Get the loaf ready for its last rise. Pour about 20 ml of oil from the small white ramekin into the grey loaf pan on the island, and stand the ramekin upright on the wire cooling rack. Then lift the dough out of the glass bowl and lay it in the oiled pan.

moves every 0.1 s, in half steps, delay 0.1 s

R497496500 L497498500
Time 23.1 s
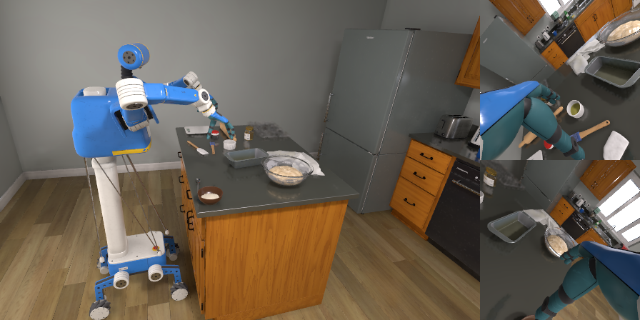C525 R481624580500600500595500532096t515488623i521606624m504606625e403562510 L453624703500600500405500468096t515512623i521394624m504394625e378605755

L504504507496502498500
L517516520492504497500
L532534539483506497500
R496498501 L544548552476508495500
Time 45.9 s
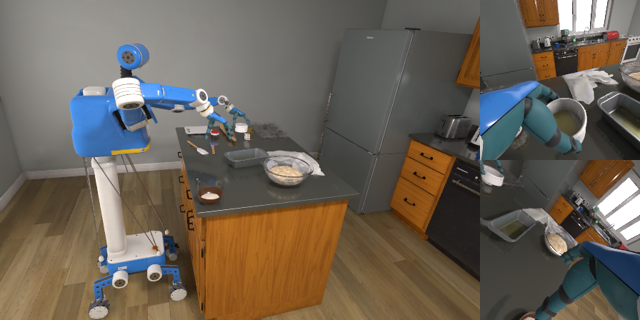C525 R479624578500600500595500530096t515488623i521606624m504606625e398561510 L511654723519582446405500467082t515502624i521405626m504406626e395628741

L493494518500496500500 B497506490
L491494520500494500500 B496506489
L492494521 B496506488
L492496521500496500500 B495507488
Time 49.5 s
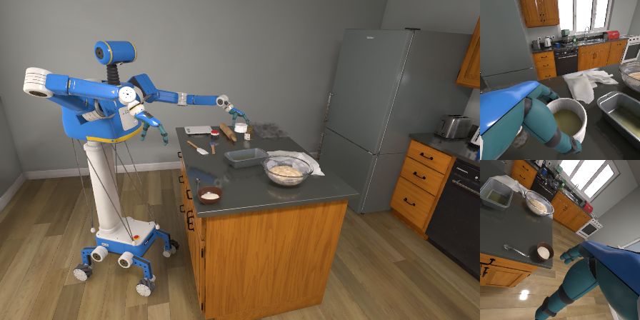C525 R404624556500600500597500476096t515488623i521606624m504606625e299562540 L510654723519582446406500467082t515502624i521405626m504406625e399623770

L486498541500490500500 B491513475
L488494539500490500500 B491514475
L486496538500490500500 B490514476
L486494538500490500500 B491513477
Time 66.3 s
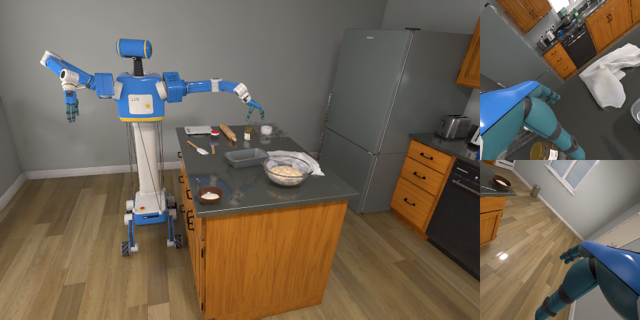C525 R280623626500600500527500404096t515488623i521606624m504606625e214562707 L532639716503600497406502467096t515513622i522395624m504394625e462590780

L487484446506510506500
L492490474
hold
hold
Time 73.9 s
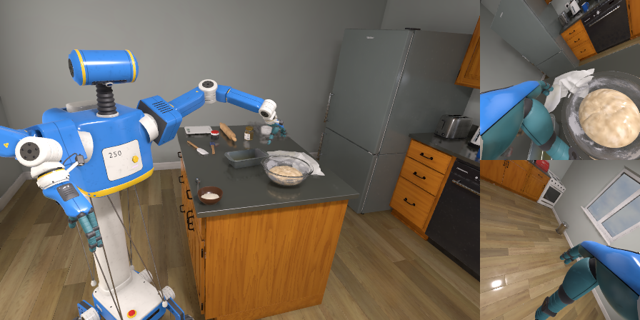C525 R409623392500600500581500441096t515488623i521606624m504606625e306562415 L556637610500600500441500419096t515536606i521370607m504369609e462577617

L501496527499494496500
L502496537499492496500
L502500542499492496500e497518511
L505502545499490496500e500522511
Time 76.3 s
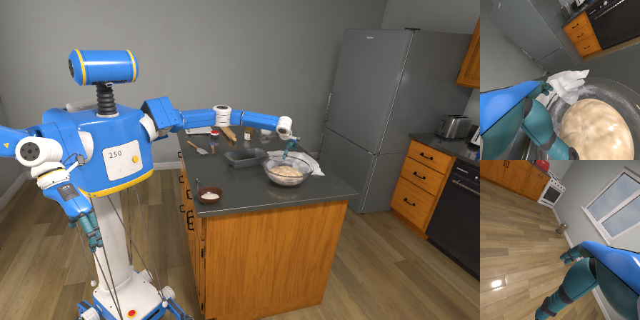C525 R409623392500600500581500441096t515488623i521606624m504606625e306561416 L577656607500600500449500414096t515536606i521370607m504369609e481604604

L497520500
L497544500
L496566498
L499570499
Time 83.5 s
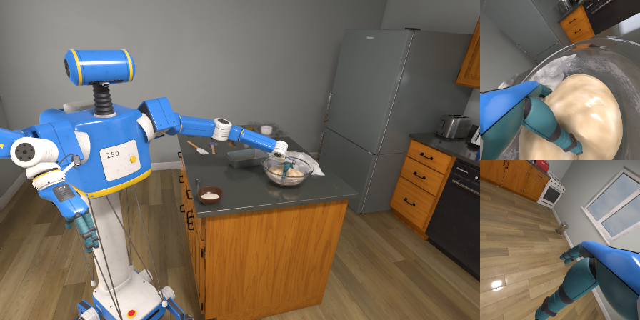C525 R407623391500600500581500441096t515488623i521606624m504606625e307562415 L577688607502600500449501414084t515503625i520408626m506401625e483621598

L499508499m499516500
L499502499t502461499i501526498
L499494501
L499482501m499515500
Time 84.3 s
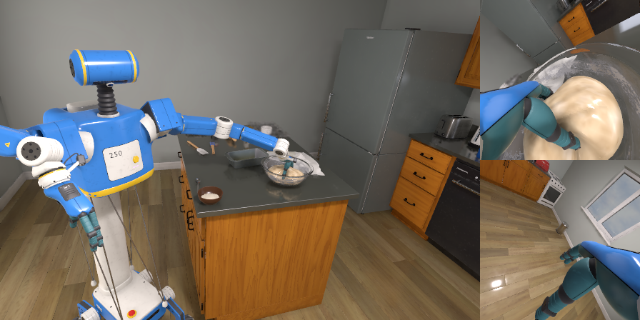C525 R410623392500600500581500441096t515488623i521606624m504606625e306561416 L577684607499600499448499414072t515497626i520414626m505406625e482616601

L494432497i500523497
L493408496t502466496i500523497m499514499
L493388498t502466496
L492378500t502467495i500522496m499513498
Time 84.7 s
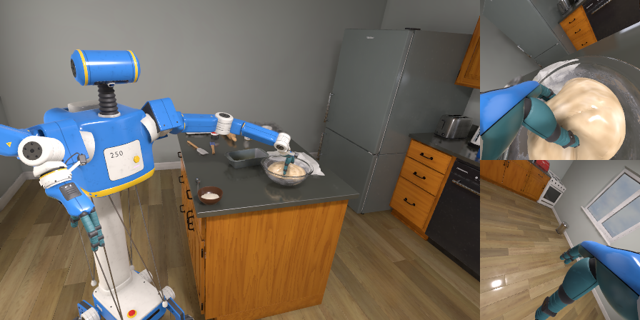C525 R410623392500600500581500441096t515488623i521606624m504606625e306561416 L578672607500600500449500414065t516493626i520416626m505409626e481609604

L490386498t501468495i500523496m499513498
L492386500t501468494m500513498
L487388507500496500500t501468494i501523496m500514498
L468404525500486500500t501468494m500514498
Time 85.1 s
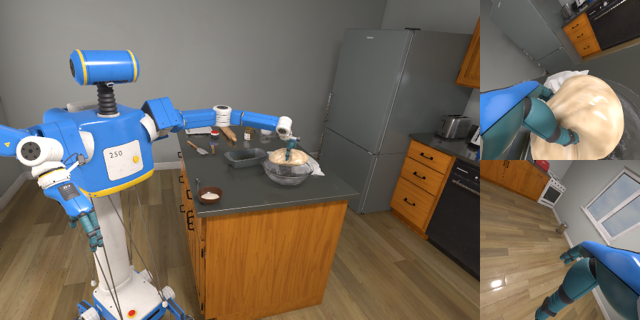C525 R409623392500600500581500441096t515488623i521606624m504606625e306561416 L577654607500600499449500414061t517490626i520418626m505411625e481603605

L447424546500476500500t501467493i500524495m500515498
L426456565500468500500i500524495
L418480573500462500500t501467492i500524495m499515497
L415498579501460501500t501466491i500525494m499515497
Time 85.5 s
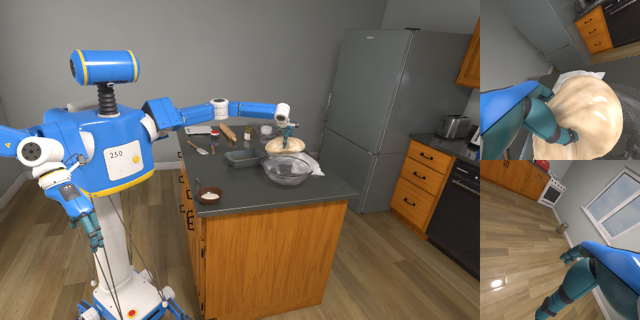C525 R409623392500600500581500441096t515488623i521606624m504606625e306561416 L569640615501600499461500408056t517488626i520421625m505414626e476595611

L418500576500460500500t501463489i500528493m500519496
L419502575500460500500t501462488i500529492m500520496
L418500573500460500500t501462488i500529492m500520496
L416498572501460501500t502462488i499529492m500519496
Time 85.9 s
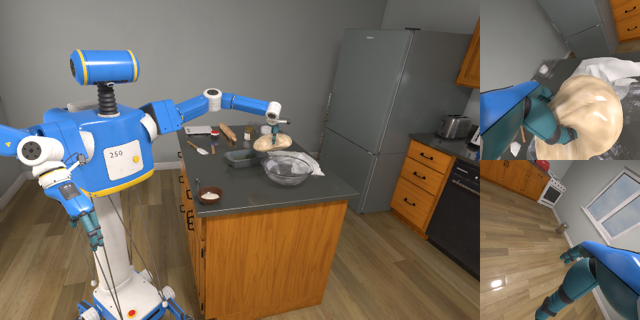C525 R409623392500600500581500441096t515488623i521606624m504606625e306561416 L554643631501600500488500401048t517485625i521425625m505419625e466585618

L414498575501460501500t502462488m500519496
L416498575500460500500t502461487i500528491m500519495
L418500576500460500500t502460487i501528491m500518495
L419504575500460500500i500528491m500518495
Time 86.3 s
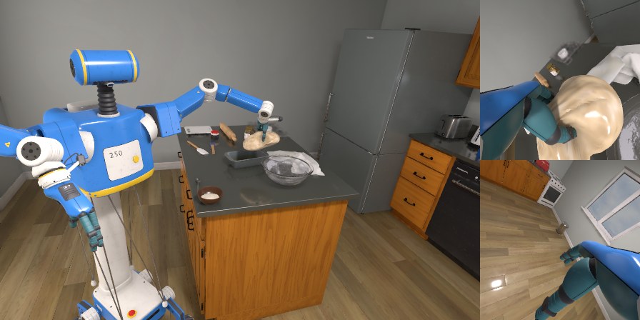C525 R409623392500600500581500441096t515488623i521606624m504606625e306561416 L538645646501600500515500401041t518483625i520430625m504424626e460574619

L421512573499462501500t502460486i499528490m500518495
L435530557500470500500t502459486
L455548537501480501500t502459486i500527490m501517495
L474554516501490501500t502459486
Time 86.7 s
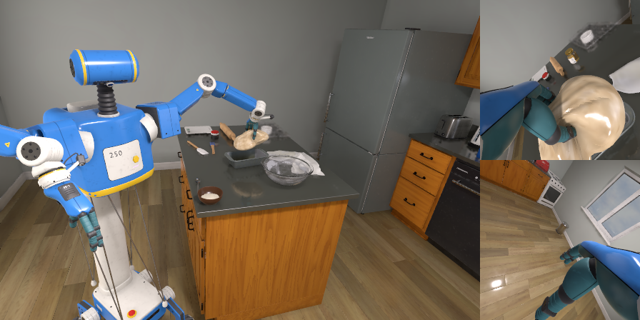C525 R409623392500600500581500441096t515488623i521606624m504606625e306561416 L523652661501600500541499409037t518482624i521434626m504428626e457571619

L489546505i499527489m501517494
L494522500t502459485i499527489m500517494
L494502497t502459485i499527489m500517494
Li499527489
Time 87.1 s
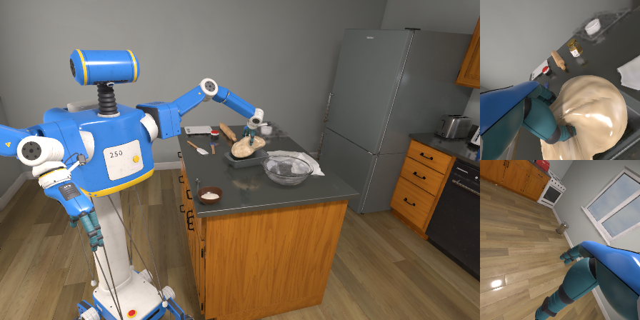C525 R409623392500600500581500441096t515488623i521606624m504606625e306562416 L522662663500600500544500410033t518481625i521436626m504430626e459575620

Lt502459485m500516494
Li500527489m501516494
Lt501459485
L494488497499498499500i500527489m501515494
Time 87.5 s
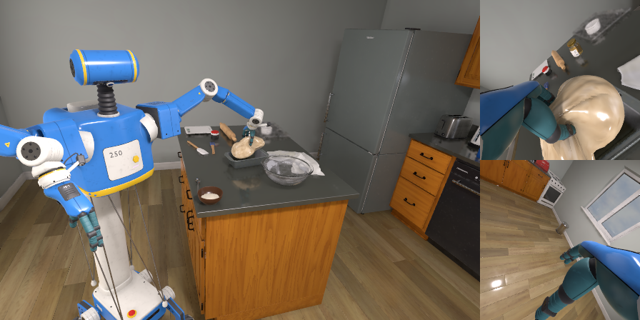C525 R409623392500600500581500441096t515488623i521606624m504606625e306561416 L521661662500600500544500410030t519479625i523437626m504433626e459575620

L494486494t502458484m500516494
Lt504458484i495525489m499517494
Li499527488
Li501528488
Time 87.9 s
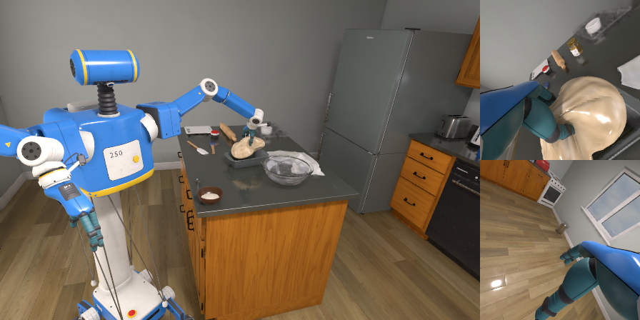C525 R409623392500600500581500441096t515488623i521606624m504606625e306561416 L522661662500600500544500410027t517477625i518438626m504434626e459575620

Lt502459484m501515494
Li500528488m501515494
Lt502458483m501516494
hold
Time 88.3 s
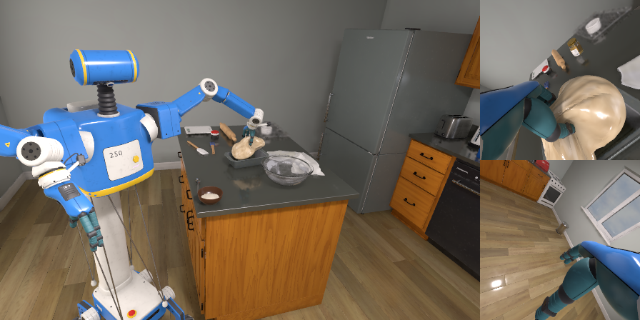C525 R409623392500600500581500441096t515488623i521606624m504606625e306562416 L522661662500600500544500410025t518477625i520439626m504435626e459575620

Li499528487
hold
L493500498m500516493
L496518498
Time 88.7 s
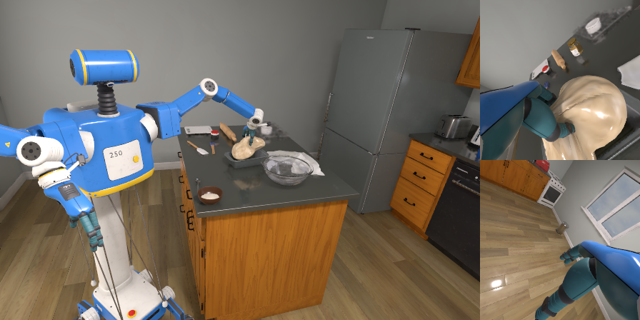C525 R409623392500600500581500441096t515488623i521606624m504606625e306561416 L522661662500600500544500410023t518476625i521440626m504437626e459575620

L494532497t501458483
L496538496
L494536497i498528487
L494532497m502516493
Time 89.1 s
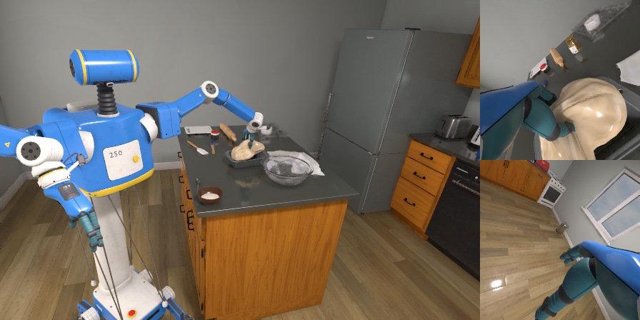C525 R409623392500600500581500441096t515488623i521606624m504606625e306562416 L522667662500600499544499410021t519475625i521440626m503437626e460579620

L494530494
L495536491t501460482i498528487m501516493
L496538493
L497544491i498528487
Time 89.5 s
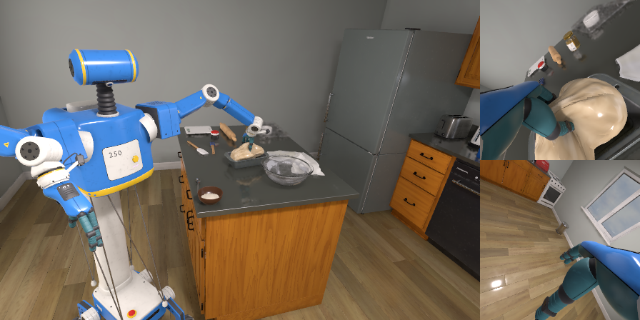C525 R409623392500600500581500441096t515488623i521606624m504606625e306562416 L521673663501600500545499410019t519473625i521441626m505437626e461583621

L497548491t501461483
L497552491
L497548491i498528487
Lm500517493
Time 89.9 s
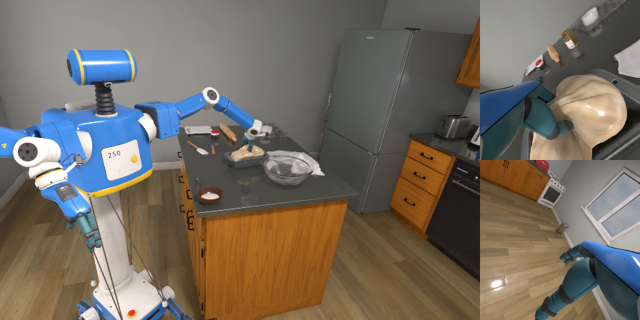C525 R408624392500600500581500441096t515488623i521606624m504606625e307562415 L521678663502600500544499410017t519471624i521442626m504437626e462588622

hold
Lt501462483i497528486
hold
hold
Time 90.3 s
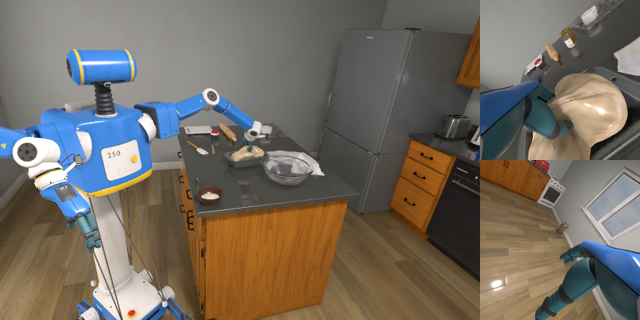C525 R408624392500600500581500441096t515488623i521606624m504606625e307562415 L521680663502600500544499410015t519471624i522443626m503438626e463589622

hold
hold
Lm502517493
hold
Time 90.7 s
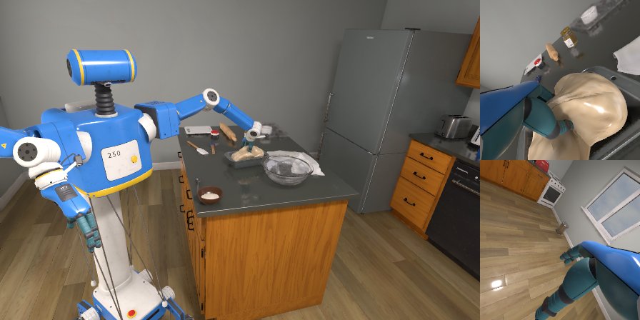C525 R408623392500600500581500441096t515488623i521606624m504606625e307562415 L521680663502600500544499410015t519470624i522443626m503438626e463589622

hold
hold
hold
hold
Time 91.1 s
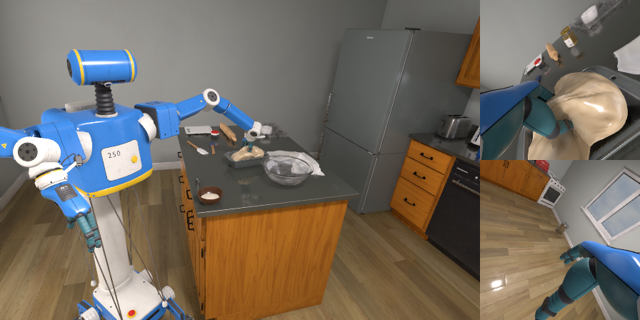C525 R408623392500600500581500441096t515488623i521606624m504606625e307562415 L521680663502600500544499410014t519470624i522443626m505438626e463589622

hold
hold
hold
hold
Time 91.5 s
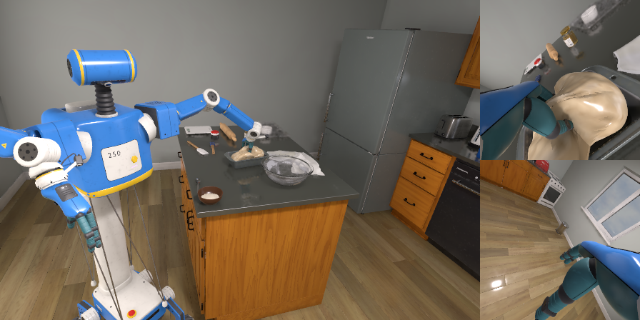C525 R408623392500600500581500441096t515488623i521606624m504606625e307562415 L521681663501600500544499410014t519470624i522443626m505439626e463589622

hold
hold
L499522493t501465485i497525489m499514494
L499520490t499484495i499506497m499500498
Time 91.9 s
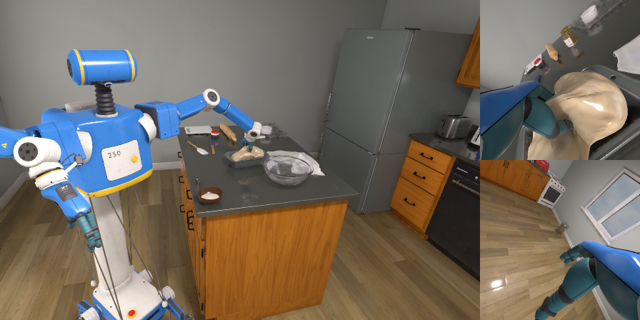C525 R408623392500600500581500441096t515488623i521606624m504606625e307562415 L521681663501600500544499410014t518470624i522443626m505439626e463589622

L500518489t497513501i499479501m499481500
L500516489t497527500i499469499m500477499
L500516492t496532500i500469498m500479499
L499514493500502503500t495537499i500469497m500477498
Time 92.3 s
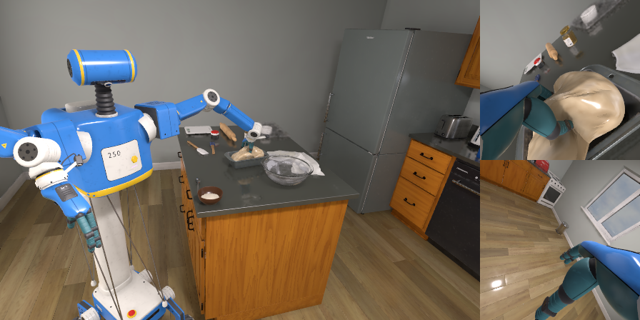C525 R408624391500600500581500441096t515488623i521606624m504606625e306562415 L522681662502600500545499411031t519471623i520429626m504422625e463589622

L499514493t494541498i501470496m501479498
L500514492t492544496i501471496m501483499
L502514487t491544494i502475496
L503512483t490545492i503474496m500502501
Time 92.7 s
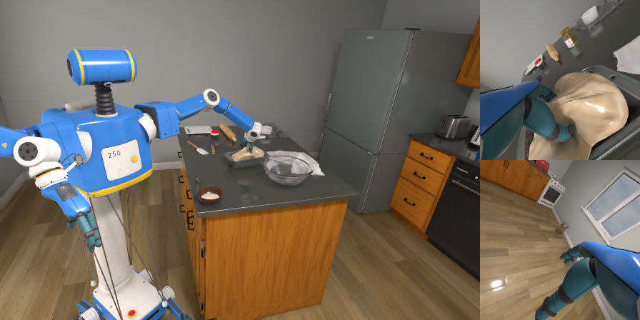C525 R408623392500600500581500441096t515488623i521606624m504606625e307562415 L521680662501600501545500411058t520481625i519415624m505401624e463589622

L502498484t491545490i503473495m499503501
L502480487t496531495i502502500m499504501
L499464490t498505499i500521499m499508500
L496454496t500471501i499536497m500513500
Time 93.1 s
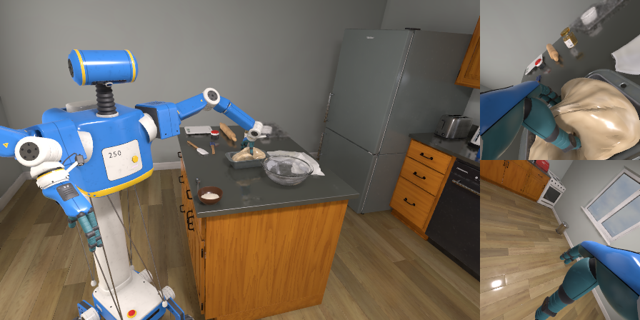C525 R409623392500600500581500441096t515488623i521606624m504606625e306562415 L522678661501600500544500410087t515509623i521409624m504406625e462586621

L494444497t502466502i499527496m500512499
L493438498t500508499i501479501m500496500
L496424498t500515499
L497408497t499515499i501474502
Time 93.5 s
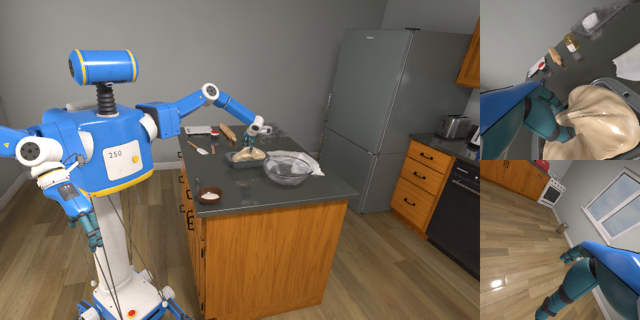C525 R409623392500600500581500441096t515488623i521606624m504606625e306562416 L522667660501600500544500410056t515490626i521424625m504413625e460578620

L500400492i500492500
L505398485e480462494
L509400475
L512408469t500499500
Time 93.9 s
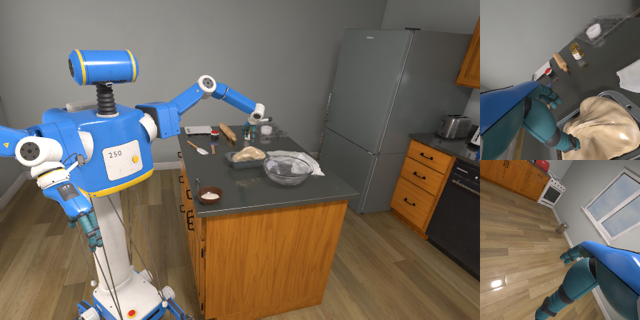C525 R409623392500600500581500441096t515488623i521606624m504606625e306562416 L523650659501600500544500410075t515498625i521408625m504409625e457571619

L510424473
L508446479
L503470489
hold
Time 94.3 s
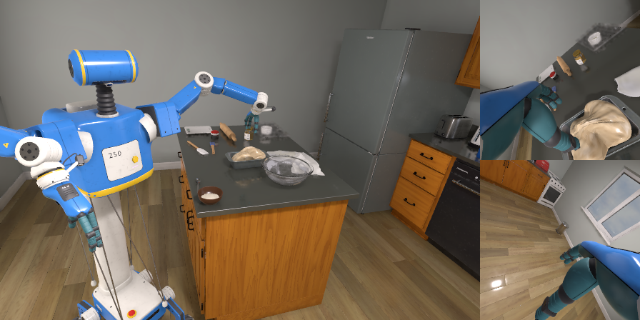C525 R409623392500600500581500441096t515488623i521606624m504606625e306562416 L526635653501600500544500410074t515498625i521409625m504409625e455567618

hold
hold
hold
hold
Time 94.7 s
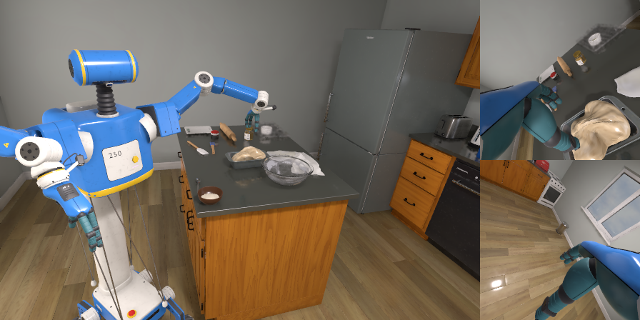C525 R409623392500600500581500441096t515488623i521606624m504606625e306562416 L526634653500600500544500410074t515498625i521409625m504409625e455567618

L497500500
L499500501
L497500503
hold
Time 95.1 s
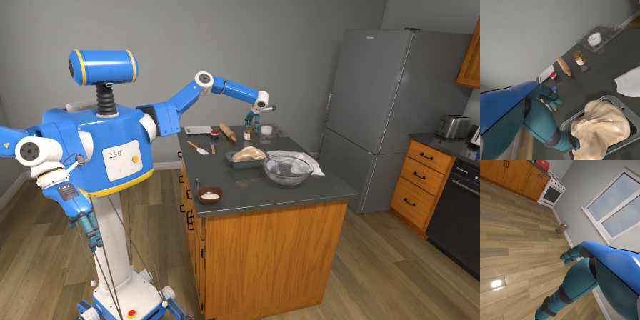C525 R409623392500600500581500441096t515488623i521606624m504606625e306562416 L526635653500600500544500410074t515498625i521409625m504409625e455568618

hold
hold
hold
L497502500500506500500t500509500i500491500m500491501
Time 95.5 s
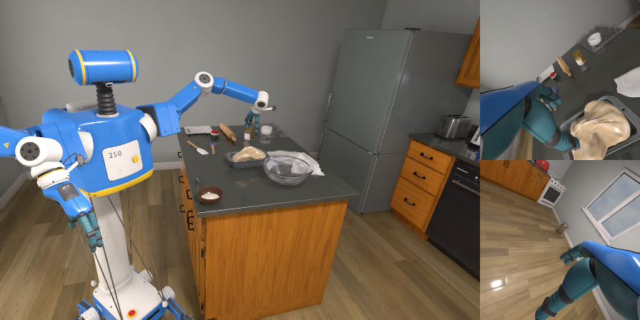C525 R409623392500600500581500441096t515488623i521606624m504606625e306562416 L526635653500600500544500410074t515498625i521409625m504409625e455568618

L496510501500516500500t501518497i500481496m500479498
L494520503500526500500t501524492i500474489m500472490
L494526503500532500500t500522490i500480489
L494530503500534500500i500488493m500489493
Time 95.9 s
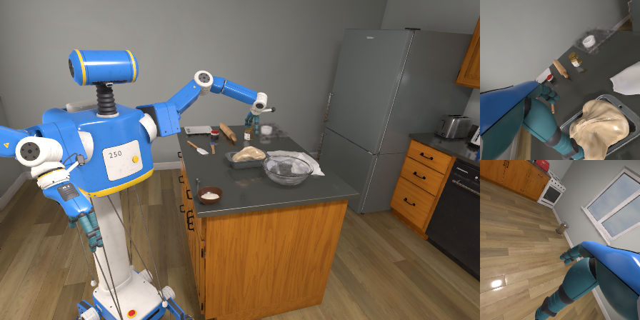C525 R409623392500600500581500441096t515488623i521606624m504606625e306562416 L526638654500600500532500405096t516518620i521386619m504385620e453565618

L494530506500536500500t497506496
L494532506499538499500t499502498
L494532506499538499500t501501499
L496532504500538500500
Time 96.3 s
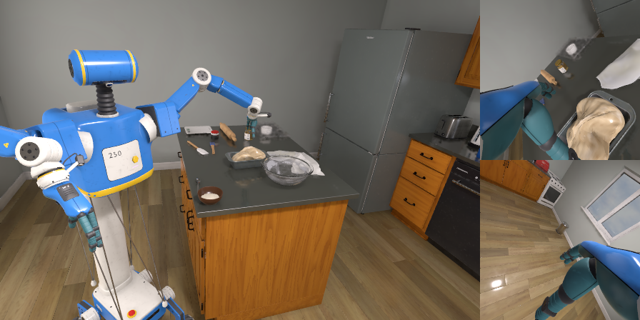C525 R409623392500600500581500441096t515488623i521606624m504606625e306562416 L525645655500600499507499400096t514528614i521378614m504378615e451562617

L496530504501536499500
L496530504501538499500
L494532506499538499500
L494530506499536499500
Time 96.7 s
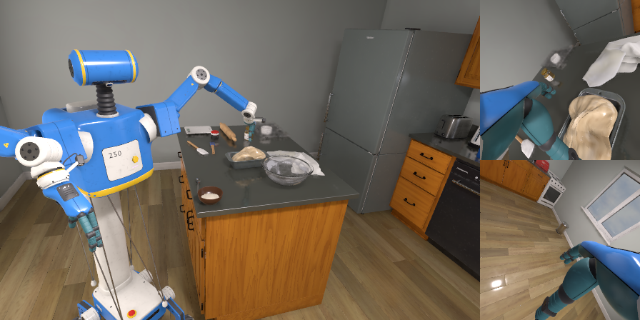C525 R409623392500600500581500441096t515488623i521606624m504606625e306562416 L525651655500600500485500401096t515528614i521378614m504378615e449560617

L494532506500536500500
L494536506500532500500
L496542504500528500500
L497546503499518499500
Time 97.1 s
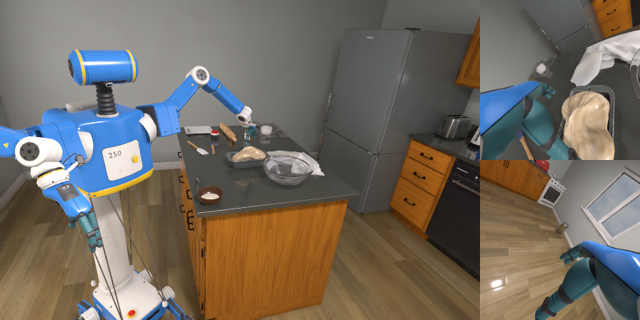C525 R409623392500600500581500441096t515488623i521606624m504606625e307562415 L524658656500600500461499408096t515528614i521378614m504378615e449561617

L499548501501510499500
L499548501
L497542500
L497526500
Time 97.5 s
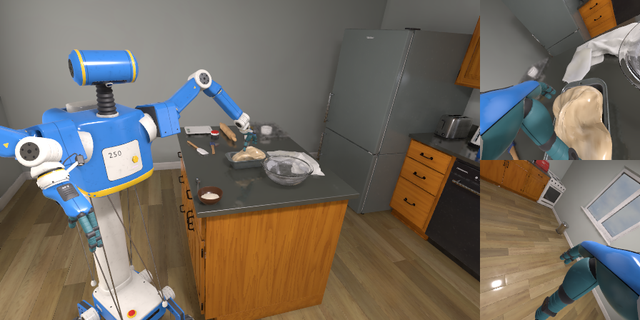C525 R409623392500600500581500441096t515488623i521606624m504606625e306562415 L524670657500600500453500412096t515528614i521378614m504378615e452566619

L497508500499500499500
Lt500499500
hold
L499498501
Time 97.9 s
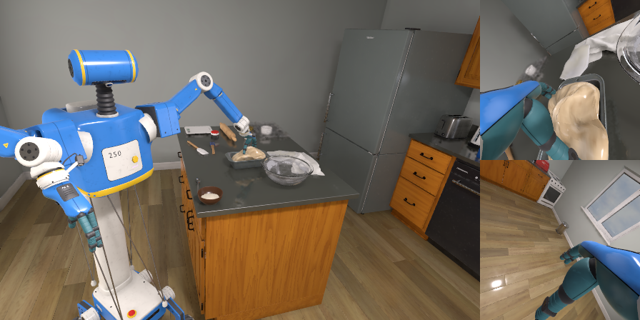C525 R408623392500600500581500441096t515488623i521606624m504606625e307562415 L524672657500600499453499412096t515528614i521378614m504378615e453567619

hold
hold
hold
L499506501t500494504i500512507m500511507
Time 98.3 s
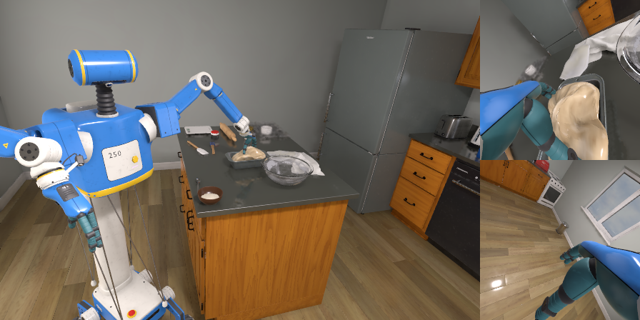C525 R409623392500600500581500441096t515488623i521606624m504606625e307562415 L524672657500600499453499412096t515528614i521378614m504378615e453567619

L499516501t500488507i500513508m500512508
L499524501t500489507i500504503m500502501
L499528501t501484506i500507502m500501499
L499534501t502471508i499516504m500506500
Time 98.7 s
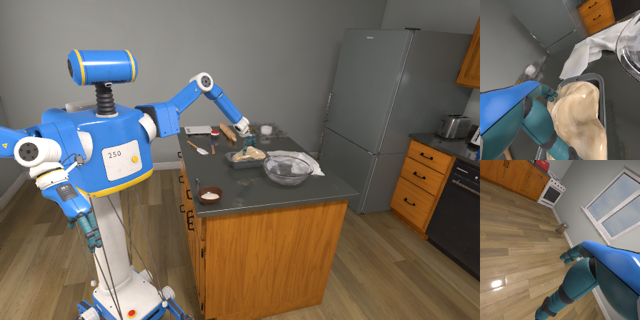C525 R408623392500600500581500441096t515488623i521606624m504606625e307562415 L524673657501600499453499412096t514525616i521386620m504387621e453568620

L500538503t503461508i499524506m500511502
L500544503t503464507m500510502
L501550504t503468505i500520505m500508502
L501556504t503471504
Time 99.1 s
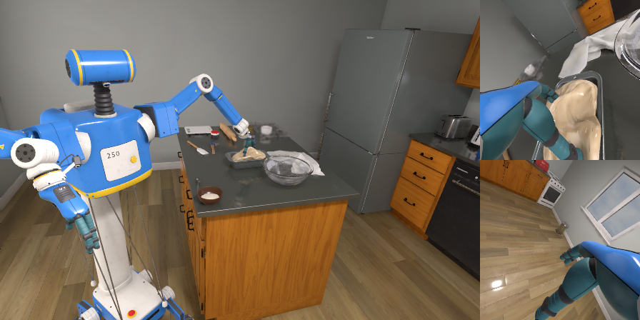C525 R407624391500600501581500441096t515488623i521606624m504606625e307562415 L524676656501600500453500412096t513510622i520393622m504392621e455571620

L501558504t502472502i500519504m500506502
L501554504t503472502i500519504m500507502
Lt503473501i500520504
Lt503473501i500520504m499507502
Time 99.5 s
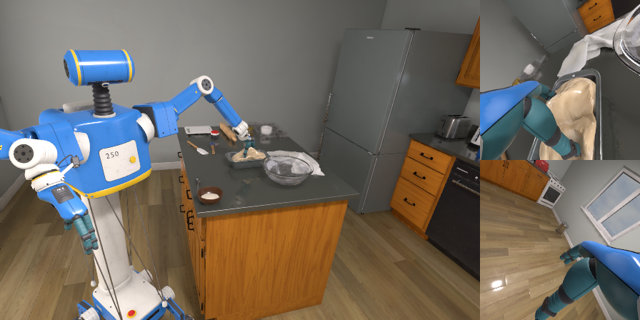C525 R407624390500600501581500441096t515488623i521606624m504606625e307562415 L524678656502600500453501412093t512503624i520396623m505395622e456573621

Lt504466501i500529504m499517503
Lt503472501i500526503m499518503
Lt503482501i501519502m499512502
Lt503489501i501512502m500505501
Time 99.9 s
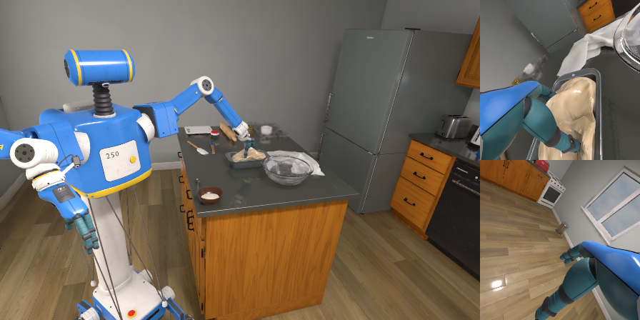C525 R407624391500600501581500441096t515488623i521606624m504606625e307562415 L524679657502600500453501412082t513500625i520401625m505404625e456573621

Lt502492500i501510501m500501500
Lt502493501i501509501
Lt502493501i501508501m499501500
Lt503493501
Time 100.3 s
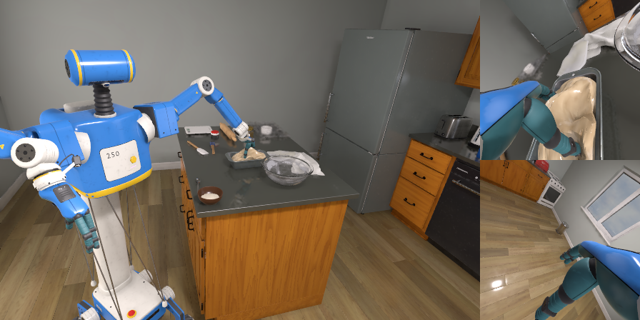C525 R407624391500600500581500441096t515488623i521606624m504606625e307562415 L524679657502600500453501412088t512505623i520400624m505405625e456573621

Li501508502m499501501
Lt503493502
Lt503494501i501508501m499501500
Lt503494501
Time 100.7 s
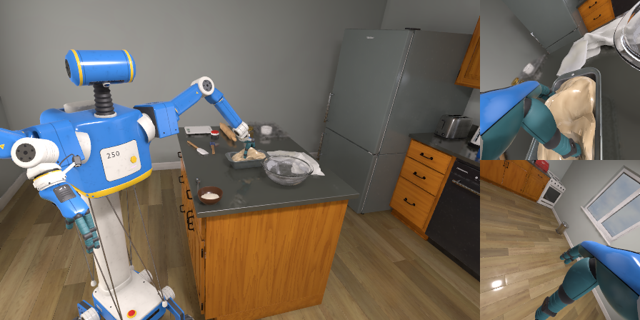C525 R407624391500600500581500441096t515488623i521606624m504606625e307562415 L524679657501600500453501412090t512506623i520398624m505404625e456573621

Lt503494501i501508501
hold
hold
L500512500t503495501i501507502m499500501
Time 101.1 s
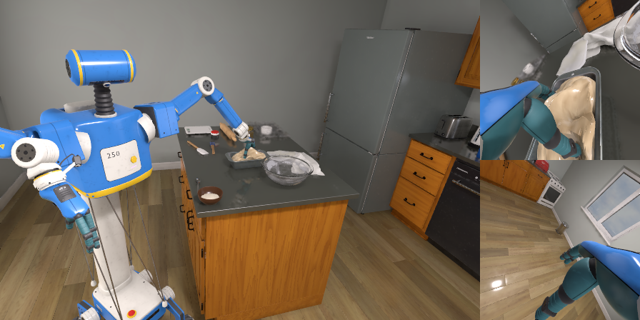C525 R407624391500600500581500441096t515488623i521606624m504606625e307562415 L524680657501600500453501412090t512506623i520399623m505404625e456573621

L500494500t503498502i501504503m499498501
L500480500t502502501i501501502m499495501
L500466500t502503500i500500501m500494500
L500454500t502502500
